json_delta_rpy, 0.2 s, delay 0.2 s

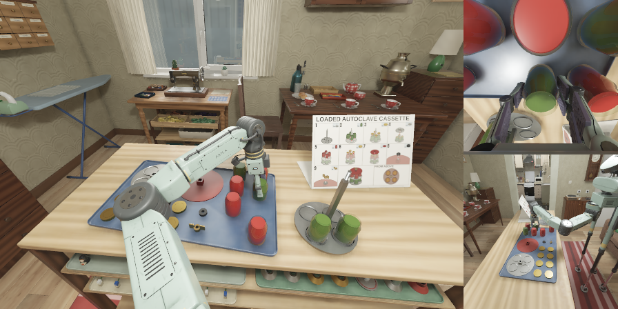R 756 -64 59, -2 -21 -98, 100 -10 0, 57. Base. Camera 244 6 557, 82 6 -57, 7 -100 0

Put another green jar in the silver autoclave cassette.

{"arm": {"position": {"x": 0.0, "y": -0.1, "z": 15.1}, "grip": 0.40}}
